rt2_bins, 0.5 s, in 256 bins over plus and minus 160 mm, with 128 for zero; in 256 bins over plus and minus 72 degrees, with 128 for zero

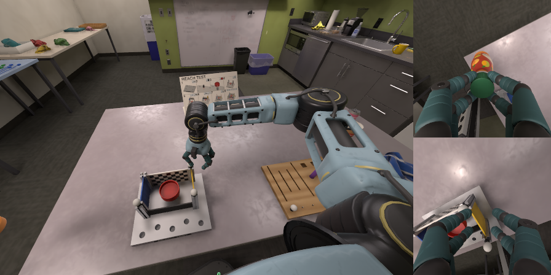R 452 -157 953, 1 0 -100, -67 -74 -1, 33, tips 18 -25 131, 19 25 131, -19 24 131, -19 -24 131. L 492 471 1146, 0 0 -100, 74 -67 0, 16, tips 19 16 130, 19 -16 130, -19 -13 130, -19 12 130. Base. Camera 129 -32 1430, 64 -31 -71, -43 -90 0

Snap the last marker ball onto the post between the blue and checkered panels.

0 74 52 114 128 128 95 179 128 128 128 128 128 128 128 128 128 128 128 128 128 128 128 128 128 128 254 128 128 128 128 128 128 128 128 128 128 128 128 128 128 128
